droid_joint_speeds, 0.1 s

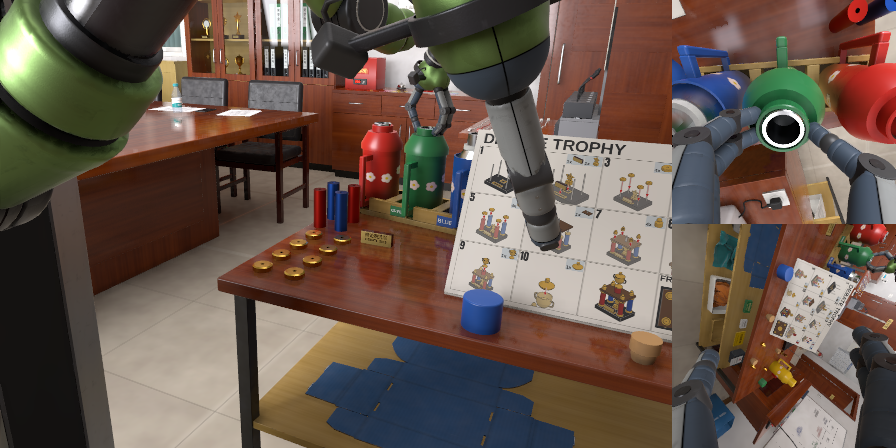R joints 5 -1 136 12 -112 -90, 459 -123 357, 25 76 -60, -28 65 70, 126, tips 0 -75 146, 12 74 147, -12 74 147. L joints 56 44 51 -40 -93 -94, 373 788 227, 0 -1 -100, -83 56 -1, 42, tips 0 30 144, 12 -30 146, -12 -29 146. Torso joints 723. Base. Camera 420 -489 405, -19 93 -32, 98 21 1

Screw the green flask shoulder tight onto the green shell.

[0.00, 0.00, 0.00, 0.00, 0.00, 0.00, 0.00, 0.000, 0.000, 0.000, 0.000, 0.000, 0.000, 0.000, 0.000, 0.000, 0.09, -0.37, 0.65, 0.53, 0.79, -1.55, 0.78, 0.000, 0.000, 0.000, 0.000, 0.012, -0.002, 0.000, 0.000, 0.000, 0.000, 0.000, 0.000, 0.00]
